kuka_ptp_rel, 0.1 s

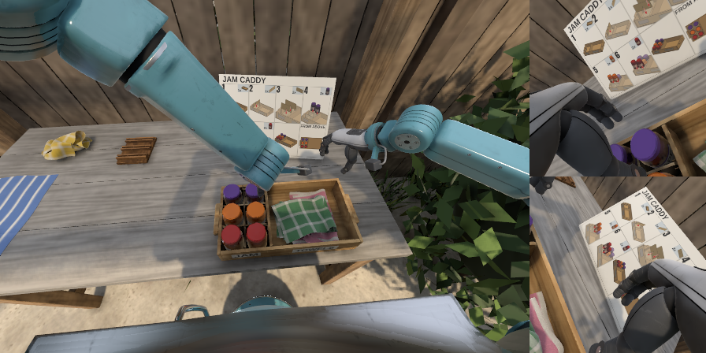R joints 55 63 -58 116 58 -54 22, 489 -242 971, 6 4 -100, 87 49 7, 65, tips 15 7 124, 21 87 125, 4 87 125. L joints 129 -13 -136 109 75 -57 139, 435 -7 972, 1 0 -100, -97 -25 -1, 66, tips 15 -6 124, 21 -87 125, 4 -87 125. Torso joints 346. Base. Camera 129 -8 1393, 60 -5 -80, -8 -100 0

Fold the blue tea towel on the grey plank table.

R: PTP_REL {A1 -0.01, A2 0.03, A3 0.01, A4 0.07, A5 -0.03, A6 -0.01, A7 0.04}
R: GRIP(65.6)
L: PTP_REL {A1 0.03, A2 0.00, A3 0.02, A4 0.06, A5 -0.01, A6 -0.02, A7 0.05}
L: GRIP(65.8)
SET_base({forward -0.5, left 21.9, turn_left -0.01})
